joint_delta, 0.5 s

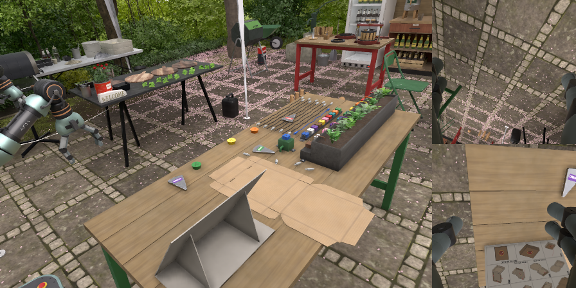R joints 12 26 113 29 -112 0, 482 -338 355, 18 0 -98, 97 18 17, 94, tips 0 -56 146, 12 55 147, -12 55 147. L joints -5 38 127 43 -93 -42, 432 301 345, 31 -15 -94, -36 90 -26, 126, tips 0 75 145, 12 -74 147, -12 -74 147. Torso joints 945. Base. Camera 272 -1333 832, 55 68 -48, 75 -66 -8

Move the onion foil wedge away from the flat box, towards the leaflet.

R500502499502501500500t500500500i500500500m500500500 L501496501497497499500 B503554490
